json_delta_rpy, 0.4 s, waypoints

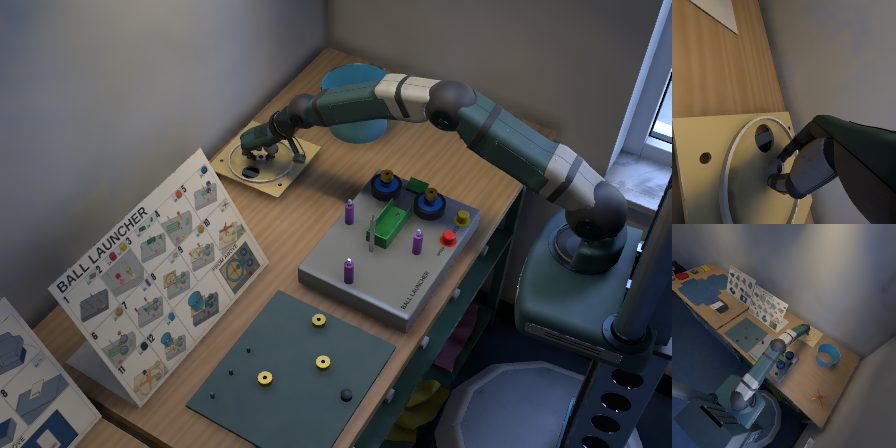R 828 -58 874, 14 -34 -93, 93 37 1, 9, tips 13 29 124, 15 62 125, 6 44 69. Base. Camera 52 1210 2249, 28 -62 -74, -91 -42 0

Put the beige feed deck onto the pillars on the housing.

{"arm": {"position": {"x": -7.8, "y": -1.2, "z": 0.8}, "rotation": {"roll": 14.2, "pitch": 5.9, "yaw": -17.9}, "grip": 0.00, "thumb": {"thumb_x": 3.5, "thumb_y": 10.7, "thumb_z": -1.9}, "index": {"index_x": 1.0, "index_y": -8.9, "index_z": -1.9}, "middle": {"middle_x": 0.1, "middle_y": 0.1, "middle_z": -4.9}}, "base": {"forward": 0.1, "left": 0.0, "turn_left": 0.0}}
